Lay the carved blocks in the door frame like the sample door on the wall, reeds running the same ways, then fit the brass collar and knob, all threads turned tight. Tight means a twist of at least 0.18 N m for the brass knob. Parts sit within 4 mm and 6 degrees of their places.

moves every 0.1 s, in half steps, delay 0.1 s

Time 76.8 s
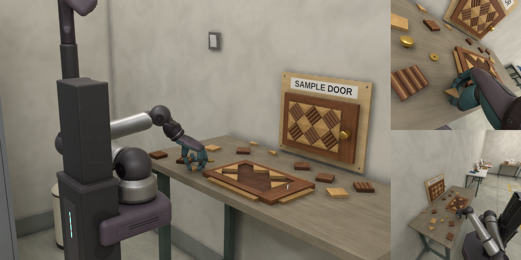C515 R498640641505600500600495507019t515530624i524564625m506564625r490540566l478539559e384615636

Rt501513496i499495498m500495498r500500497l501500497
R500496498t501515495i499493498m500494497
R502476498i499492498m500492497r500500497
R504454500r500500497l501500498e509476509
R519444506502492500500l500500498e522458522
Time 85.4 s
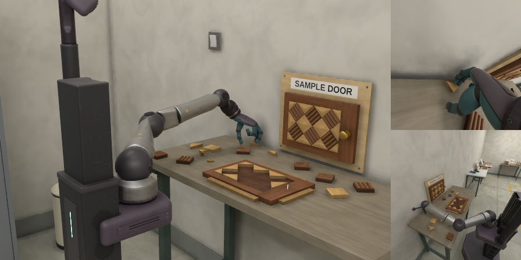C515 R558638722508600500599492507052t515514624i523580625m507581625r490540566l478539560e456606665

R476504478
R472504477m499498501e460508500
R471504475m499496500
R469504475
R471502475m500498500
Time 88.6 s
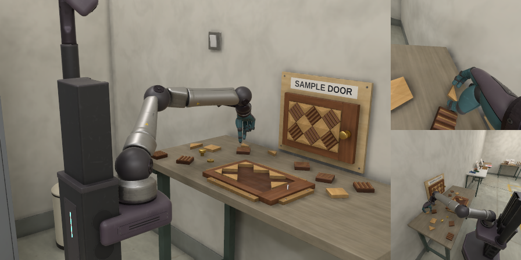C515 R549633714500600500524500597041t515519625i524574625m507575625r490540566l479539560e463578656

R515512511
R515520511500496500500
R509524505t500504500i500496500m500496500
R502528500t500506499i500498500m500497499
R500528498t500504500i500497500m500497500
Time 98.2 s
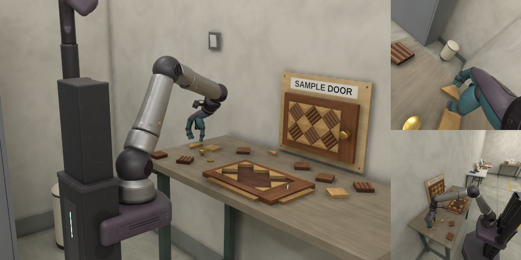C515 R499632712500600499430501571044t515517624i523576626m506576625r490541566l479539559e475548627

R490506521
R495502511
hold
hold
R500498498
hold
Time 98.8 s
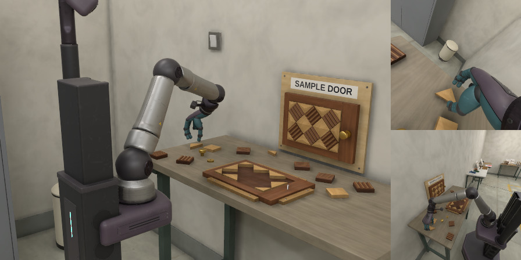C515 R498633717500600500430500572044t515517624i523576626m506576625r490541566l479539559e475550630

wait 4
R502496496
hold
hold
R500498498
hold
hold
R500514498
R498530496t500504500i500496500m500496500
R500540496t500505500i500497500m500498500e499510512
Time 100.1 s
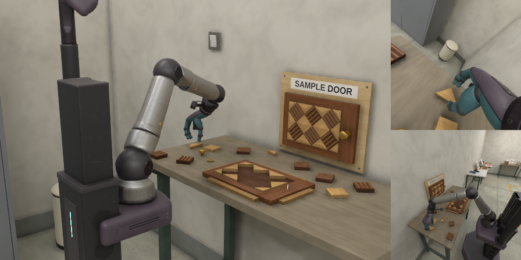C515 R498633716500600500430500572044t515517624i523576626m506576625r490541566l479539559e475550630

R500536496t500504500i500497500m500497500
R500526498t500506499i500497499m500498499
R500516498t500503500i500495500m500495500
Rt500503500i500495500
Rt500502501m500496501
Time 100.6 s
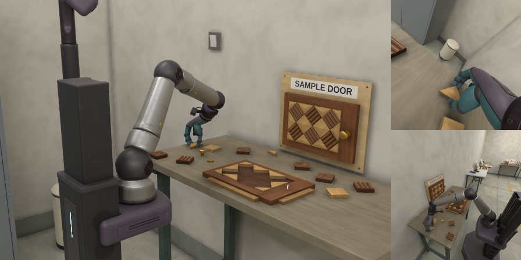C515 R498640716500600500430500572032t515524624i523570625m506571625r490541566l479539559e475552632

Rt500502500i500500499m500500499
Rt501508498i500498499m500498499r500500498l500500499
Rt501514497i500495499m500495498r500500497l500500497
R500496498t501514496i499493499m500494498l501500497
R498476498t501514497i499492499m500492498r500500497
R500454496500502500500i499491498r500500497l501501498
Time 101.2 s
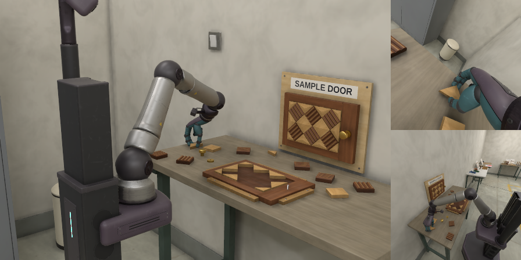C515 R498640716500600499430500572028t515526624i524569625m506570625r490541563l479539557e476552632

R504440484502506500500l500500498
R513440465502514500500r500500497l500500498
R526442437500526500500l500500498
R538446410500536500500
R549460381500546500500i498493498r500501497l500501498
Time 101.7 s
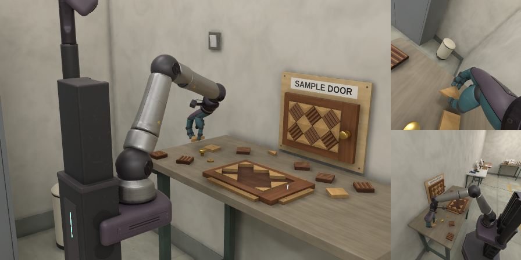C515 R500629710500600500437500578028t515526624i524568625m506568625r490540559l479540554e473547626

R555476360500554500500
R560490346500560500500e456446396
R561496341500564500500r500501499l500501499
R563498339498564500500
R563498339498564500500
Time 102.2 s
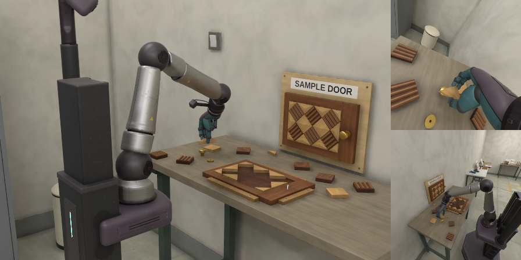C515 R511625682500600500471499596028t515526624i524568625m506568625r490542556l478541552e466535606

R563500339498564500500
R563500339500564498500
R563500341500564498500
R563498341498564500500
R563500341498562500500
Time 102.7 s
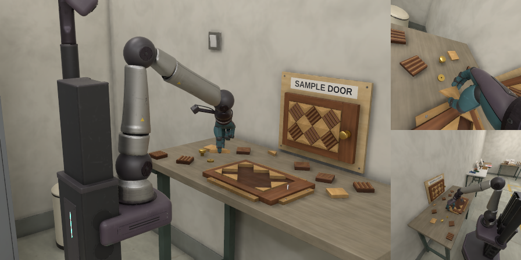C515 R524625650500600500516500599028t515526624i524568625m506568625r490542556l478542551e457530588

R563502341498562500500
R561508340500564500500
R561512341498564500500
R558518352498560500500
R552520369498552500500
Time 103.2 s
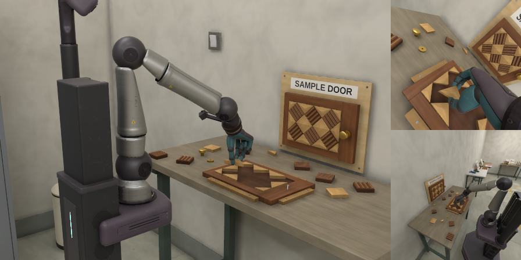C515 R536627619499600500557500582028t515526624i524568625m506568625r490542556l478542551e450529578

R544520391498544498500
R534518412498534498500
R524514437498524498500
R516510458500516500500
R510506477500510500500
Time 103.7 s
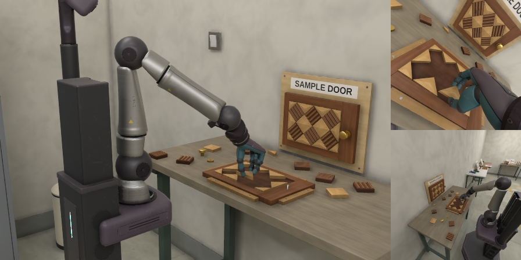C515 R543630599500600500576500565028t515526624i524568625m506568625r490542556l478542551e452529580

R505502487
hold
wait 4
R500500500
hold
R500502502
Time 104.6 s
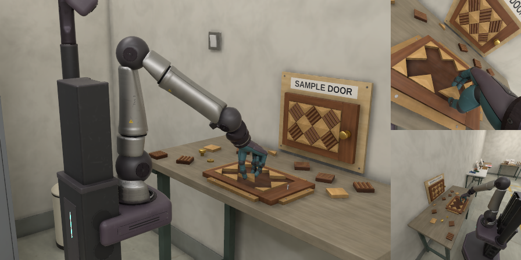C515 R544631597500600500578500562028t515526624i524568625m506568625r490542556l478542551e453529580

hold
R498500500
hold
hold
hold
R500510498
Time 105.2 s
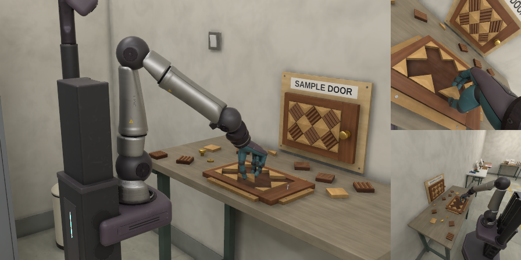C515 R544631598500600500578500562028t515526624i524568625m506568625r490542556l478542551e453529580

R500520496
R498528496
R498526496500498500500
R496520496
R496512496t501511497i499495499m500495498r500501499
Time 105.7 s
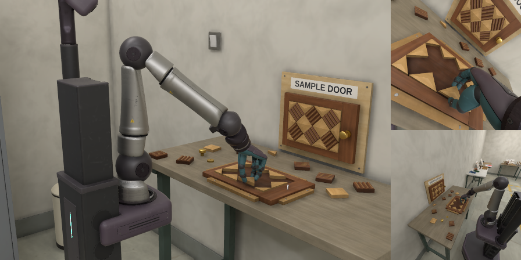C515 R544635597500600500578500562028t515526624i524568625m506568625r490542556l478542551e455529582

Rt500504500i500498500m500498500r500501500
Rt500499500i500501500m500501500r500499500
R498500498t500496500i500503500m500503500r500499500
Rt500495500i500504500m500504500
Rm500503500
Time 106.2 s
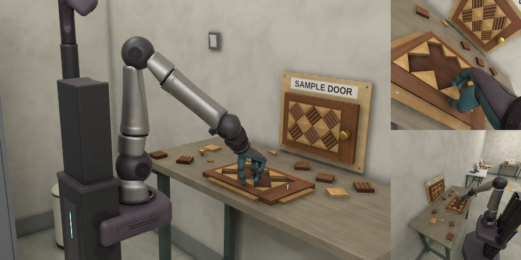C515 R544636597500600500578500563031t515525624i524570625m506570625r490542556l478542551e456530583

hold
Rt500497500
hold
R500498498
R500496498t500498500
hold
Rt500500501r500499502l501498502
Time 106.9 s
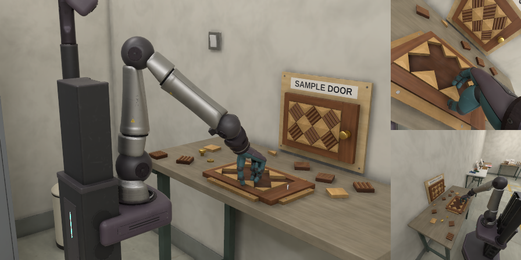C515 R544636597500600500578500563039t515520624i524573625m506573625r490542556l478542551e456530583

Rr500499506l501498503
Rt500501500i500501500r500499505l501498506
Rm500501500
Rr500501504
R498494500l500500502
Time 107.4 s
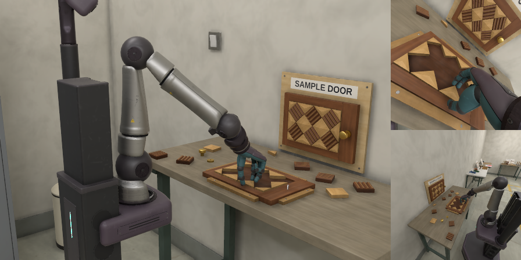C515 R544636597500600500578500563039t515520624i524574626m506574625r490540561l479539557e456530582

R498476500l500500502
R500454502i500499500r500499502l500500502
R505444514502502500500t500505500i499497500m500497500l500500501
R511446531502504500500t500502500i500497500
R522462558502508498500t500505499i500497499m500497499
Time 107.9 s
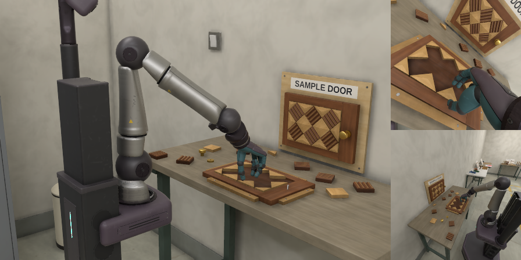C515 R544630597500600500578500563038t515521624i524573626m506574625r490540566l479539559e452529580

R530480586502512498500t500499500i500499500m500499500
R541492615502514498500
R547498636502516498500
R550498650502518496500i500501500e547508574
R551498656502520496500e545514590
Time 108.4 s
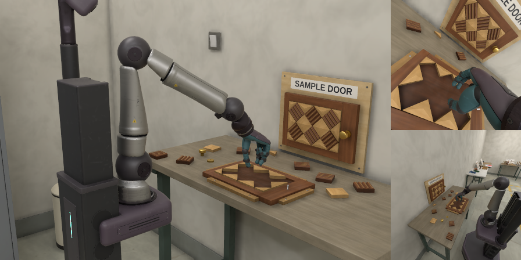C515 R551626615501600501582499557034t515522624i524571625m506571625r490540566l478539559e455529583

R553498658504520496500e540522607
R553498658504520496500
R553498656503520494500
R553500656503518494500
R553504656501518494500
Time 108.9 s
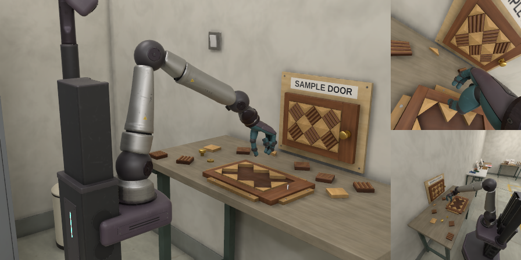C515 R562626646503600502589497545034t515522624i524572625m506571625r490540566l479539559e463534604

R551512654502518496500
R548522644502518496500
R542530629504516496500
R532532603504514496500
R521530578502510496500
